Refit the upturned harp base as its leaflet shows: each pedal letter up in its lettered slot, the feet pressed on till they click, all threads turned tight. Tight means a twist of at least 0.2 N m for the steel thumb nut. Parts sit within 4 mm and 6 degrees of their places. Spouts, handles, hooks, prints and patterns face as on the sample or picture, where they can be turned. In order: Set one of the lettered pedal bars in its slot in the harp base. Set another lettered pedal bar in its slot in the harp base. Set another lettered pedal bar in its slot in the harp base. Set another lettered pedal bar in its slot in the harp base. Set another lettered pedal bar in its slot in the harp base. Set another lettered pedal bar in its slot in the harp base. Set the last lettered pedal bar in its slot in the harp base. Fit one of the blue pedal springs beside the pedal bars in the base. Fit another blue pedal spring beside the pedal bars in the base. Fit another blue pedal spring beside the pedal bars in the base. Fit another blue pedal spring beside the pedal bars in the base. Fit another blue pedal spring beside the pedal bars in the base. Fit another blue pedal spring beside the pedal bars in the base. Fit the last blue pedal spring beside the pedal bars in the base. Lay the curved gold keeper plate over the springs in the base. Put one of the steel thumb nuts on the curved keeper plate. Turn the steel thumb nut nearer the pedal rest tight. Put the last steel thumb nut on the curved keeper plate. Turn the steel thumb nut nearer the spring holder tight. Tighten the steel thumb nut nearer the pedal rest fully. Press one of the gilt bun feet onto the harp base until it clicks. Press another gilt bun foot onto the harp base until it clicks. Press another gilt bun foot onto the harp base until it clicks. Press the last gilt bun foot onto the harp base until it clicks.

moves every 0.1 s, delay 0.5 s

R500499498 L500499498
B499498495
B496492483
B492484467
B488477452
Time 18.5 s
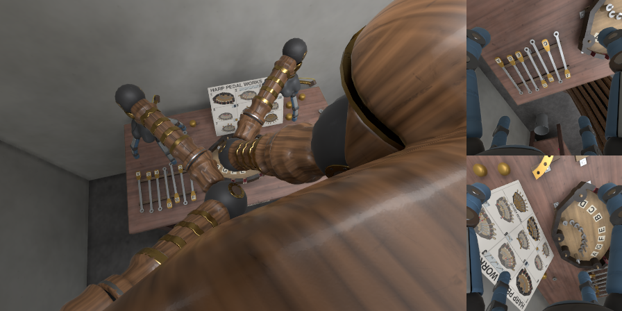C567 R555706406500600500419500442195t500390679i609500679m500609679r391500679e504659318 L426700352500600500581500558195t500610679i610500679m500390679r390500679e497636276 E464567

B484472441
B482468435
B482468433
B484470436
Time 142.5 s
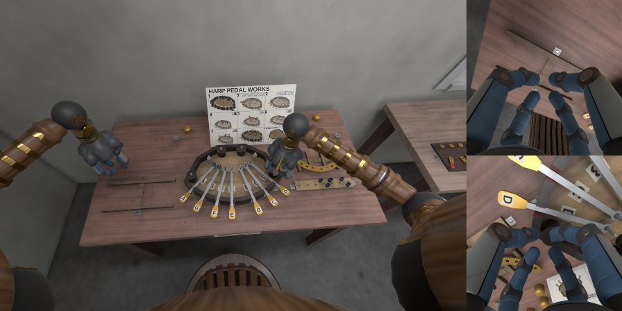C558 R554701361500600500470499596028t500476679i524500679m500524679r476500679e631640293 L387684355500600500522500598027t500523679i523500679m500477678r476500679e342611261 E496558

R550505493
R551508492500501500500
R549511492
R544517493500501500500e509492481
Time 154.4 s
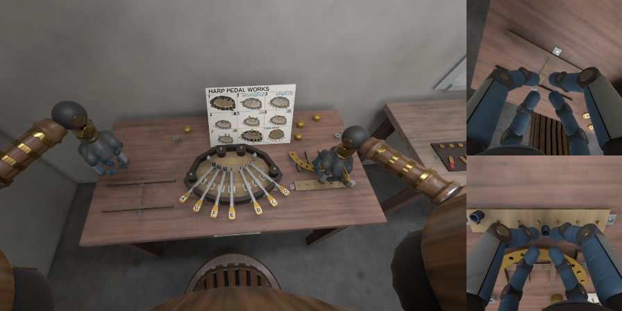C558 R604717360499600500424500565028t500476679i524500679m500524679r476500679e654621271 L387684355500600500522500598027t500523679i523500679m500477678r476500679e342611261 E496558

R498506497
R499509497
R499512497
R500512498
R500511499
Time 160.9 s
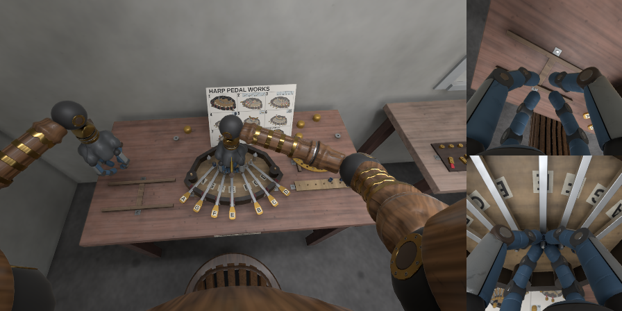C558 R500711367500600501428499569013t500481678i516499679m500514678r485499679e596640324 L387684355500600500522500598027t500523679i523500679m500477678r476500679e342611260 E496558

R501500499
Ri495501497m500497498r505501497
Rt500501500i498500499m500499500r502500499
Rt500499500i501500500m500501500r499500500
Ri501500500m500501500r499500500
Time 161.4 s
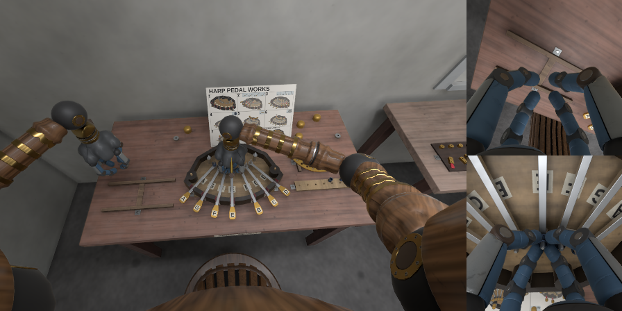C558 R500711367499600501428499569013t500481678i516499679m500514678r485499679e596640324 L387684355500600500522500598027t500523679i523500679m500477678r476500679e342611261 E496558

Rt500498500i502500500m500502500r498500500
Rt500497500i502500500m500502500r498500500
Rt500498500i502500500m500502500r498500500
Ri503500500m500505500r496500500
Ri503500500m500506500r495501500
R501494499t500498501i504500500m500507501r495501500
R502486499
R506475498500498500500r498500500
R513466498500496500500m500501500
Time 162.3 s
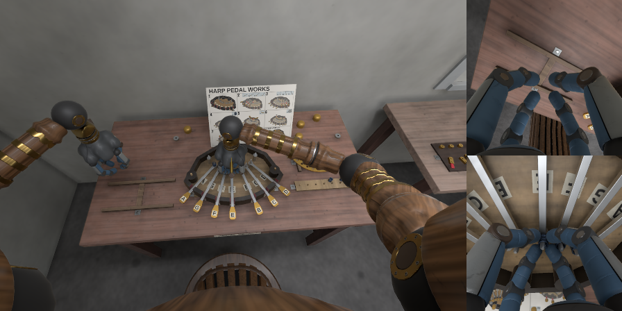C558 R500711367500600501428499569019t500478678i519499679m500516678r482499679e596640324 L387684355500600500522500598027t500523679i523500679m500477678r476500679e342611260 E496558

R526468497500494500500e523486502
R540476496500492500500e534485495
R549487495499492500500e539488487
R552496494499492500500e540491481
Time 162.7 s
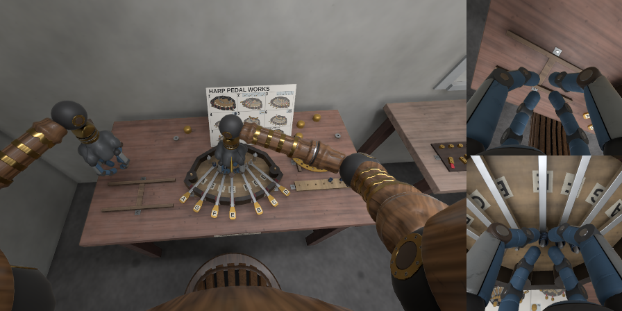C558 R500709367500600501428499569027t500477679i523499679m500523679r477500679e596640324 L387684355500600500522500598027t500523679i523500679m500477678r476500679e342611260 E496558

R552503494499493499500e539492478
R552506494499493499500e537491477
R551508495499493499500e536489476
R551508495500493500500e535488474
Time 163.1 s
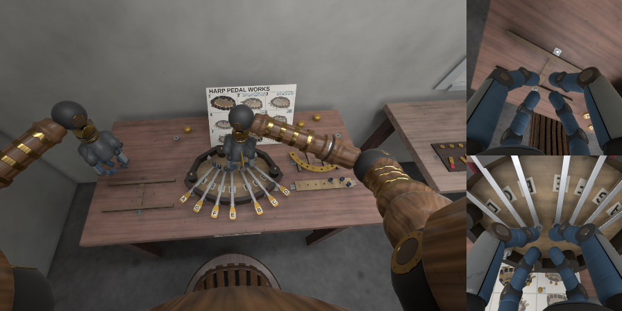C558 R510696366499600502422498562028t500476679i524499679m500524679r476500679e607635324 L387684355500600500522500598027t500523679i523500679m500477678r476500679e343611260 E496558

R551508494500494500500
R551508494499494499500
R551508494499493499500
R551508495500493500500
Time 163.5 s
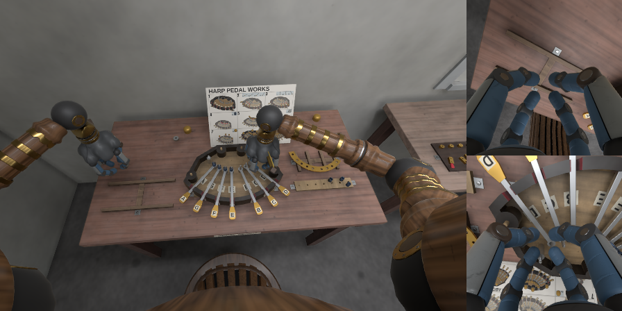C558 R532696364499600501415499553028t500476679i524499679m500524679r476500679e624631313 L387684355500600500522500598027t500523679i523500679m500477678r476500679e342611260 E496558

R551508495500493500500
R551508494500493499500
R551508494500493499500
R550508494500493500500e519481477
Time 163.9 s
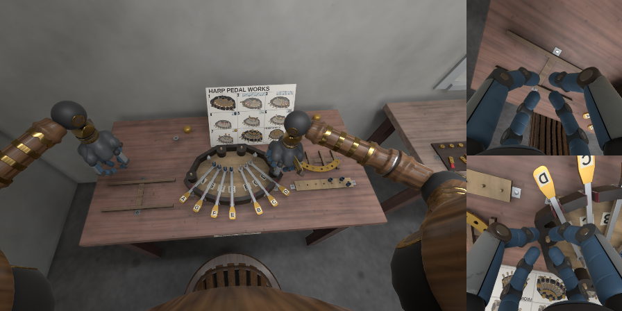C558 R554700362499600501410499544028t500476679i524499679m500524679r476500679e640625301 L387684355500600500522500598027t500523679i523500679m500477678r476500679e342611261 E496558

R550508495500493500500
R551508495500494500500
R550508494500494500500
R550508494500494499500
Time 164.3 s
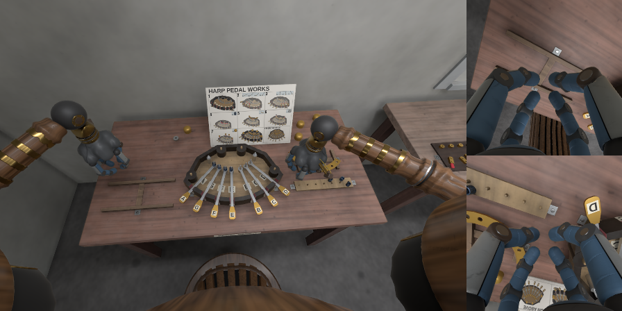C558 R576704360500600501406500534028t500476679i524499679m500524679r476500679e651619287 L387684355500600500522500598027t500523679i523500679m500477678r476500679e342611261 E496558

R550508494500495499500
R549508494500496500500
R547509495500495500500
R544510495500495499500
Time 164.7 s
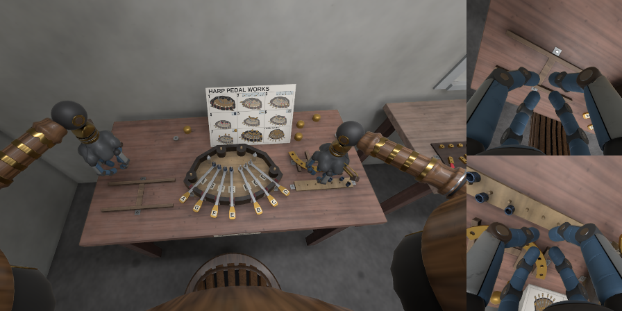C558 R598708358499600501403499524028t500476679i524499679m500524679r476500679e659611276 L387684355500600500522500598027t500523679i523500679m500477678r476500679e342611261 E496558

R532511496500496499500
R517512498
R506508498
hold
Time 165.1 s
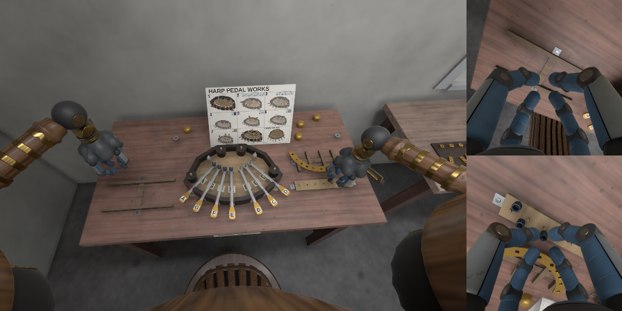C558 R620712356500600500401500516028t500476679i524499679m500524679r476500679e663606267 L387684355500600500522500598027t500523679i523500679m500477678r476500679e342611261 E496558

hold
hold
hold
hold
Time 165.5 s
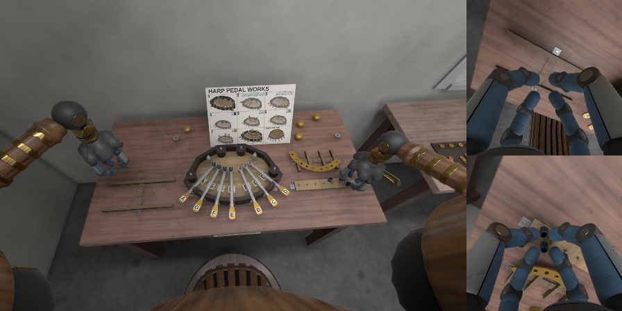C558 R634717354500600500400500510028t500476679i524499679m500524679r476500679e664605264 L387684355500600500522500598027t500523679i523500679m500477678r476500679e341611261 E496558

R499499500
hold
R499499499
hold
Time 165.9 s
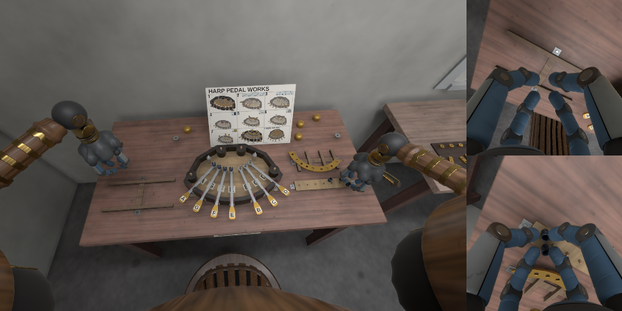C558 R635718354500600500401500510028t500476679i524499679m500524679r476500679e664605263 L387684355500600500522500598027t500523679i523500679m500477678r476500679e341611261 E496558

hold
R499503499
R499508498
R499511498
R499511499e498504504
R500510499
R500508499
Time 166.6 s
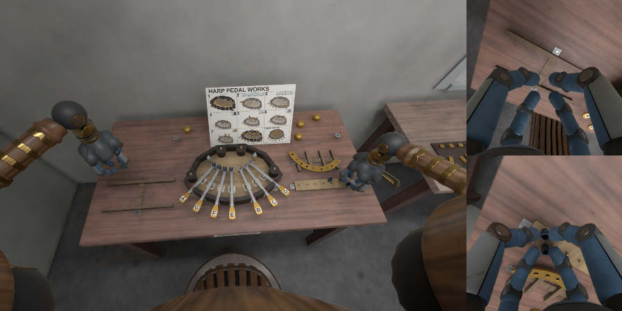C558 R635718354500600500401500510028t500476679i524499679m500524679r476500679e664605263 L387684355500600500522500598027t500523679i523500679m500477678r476500679e341611261 E496558

R499504499
R500501499
hold
Rt500505500i495501500m500495500
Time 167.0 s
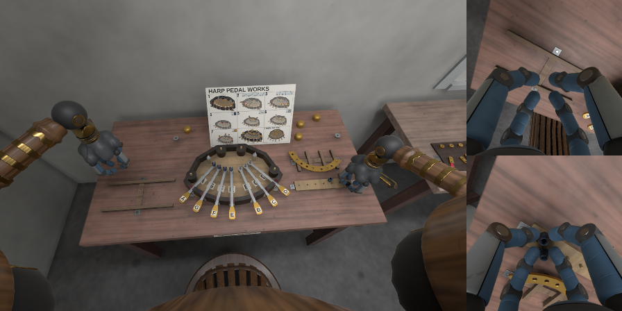C558 R634722354500600500401500510028t500476679i524499679m500524679r476500679e663607264 L387684355500600500522500598027t500523679i523500679m500477678r476500679e341611261 E496558

hold
Rt500505500m500495500
Rt500505500i495500500m500494500
Rt500505500i495500500m500495500
Rt500505500i495500500m500494500
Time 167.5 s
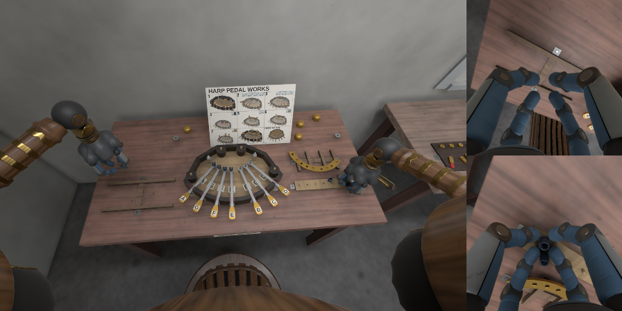C558 R634725354500600500401500510028t500476679i524499679m500524679r476500679e663608265 L387684355500600500522500598027t500523679i523500679m500477678r476500679e341611261 E496558

Rt500502499i498500499m500497499r501500500
Rt500504497i494500496m501492495r506500497
Rt500505496
Rt500505497r505500498
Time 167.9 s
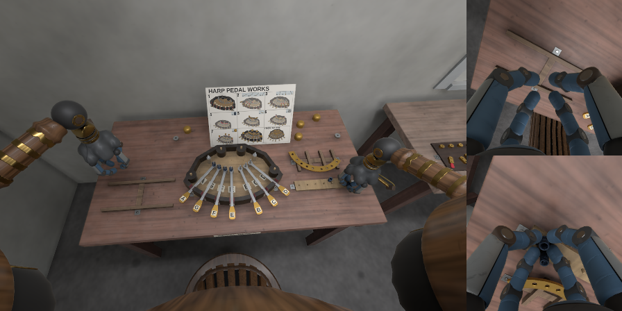C558 R634725354500600500401500510017t500482679i519500679m500519679r476500679e663608265 L387684355500600500522500598027t500523679i523500679m500477678r476500679e341611261 E496558

Ri496500498r502499499
hold
hold
R498491498
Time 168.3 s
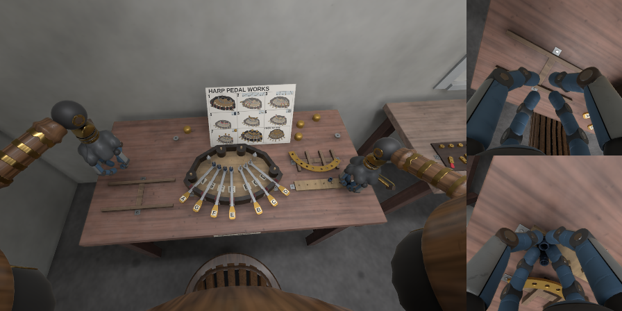C558 R634725354500600500401500510014t500483679i516500679m499517680r477500678e663608265 L387684355500600500522500598027t500523679i523500679m500477678r476500679e342611261 E496558

R494483499i497499499m502494497
R479480501500501501500r504500499
R463480503500503500500t500504498i498498499r502500500
R452482505500504500500i499498499m502495498r501500500
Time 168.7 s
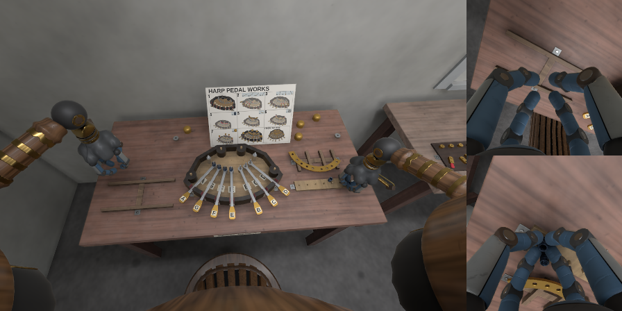C558 R634725354500600500401500510013t500484679i515501678m499516679r479500677e663608264 L387684355500600500522500598027t500523679i523500679m500477678r476500679e341611261 E496558

R448484505500503500500i498499499
R447486505500503500500i497499498m502494497r501500499
R447487504500503500500t500505497e490508527
R448487505500503501500
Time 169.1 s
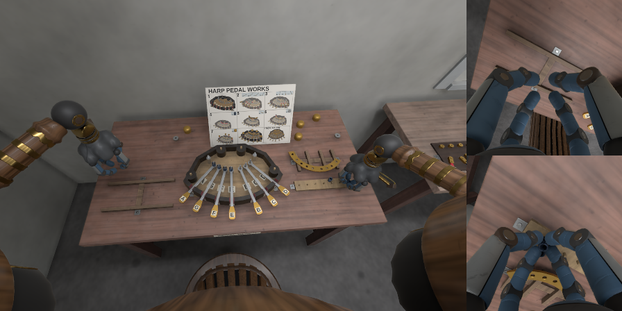C558 R630719354500600500401500511013t500484679i515501678m499516679r480500677e663607264 L387683355500600500522500598027t500523679i523500679m500477678r476500679e341611261 E496558

R448487505500504501500t500505498m501494497
R447488505500504500500
R447488504500504500500
R447488504500504501500
